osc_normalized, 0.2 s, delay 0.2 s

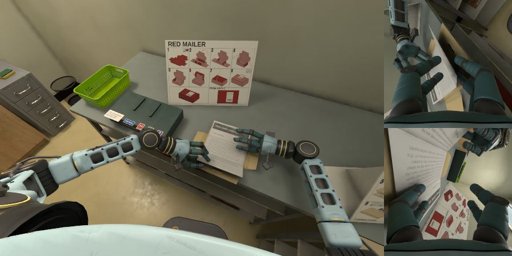R 475 -117 865, 23 94 -25, -24 30 92, 80, tips 19 -48 131, 19 48 131, -19 48 131, -19 -48 131. L 374 15 848, 7 -85 -53, -32 48 -81, 23, tips 19 19 131, 19 -20 131, -19 -17 131, -19 20 131. Base. Head 10 54. Camera 123 14 1396, 57 10 -81, 18 -98 0

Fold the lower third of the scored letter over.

[0.000, 0.000, 0.000, 0.000, 0.000, 0.000, -0.66, 0.000, 0.000, 0.000, 0.000, 0.000, 0.000, 0.000, 0.000, 0.000, 0.000, 0.000, 0.000, 0.067, -0.037, 0.083, 0.040, -0.194, 0.015, 0.56, 0.000, 0.000, 0.000, 0.000, 0.000, 0.000, 0.000, 0.000, 0.000, 0.000, -0.007, 0.003, 0.000, 0.000, 0.000, 0.000, 0.000]
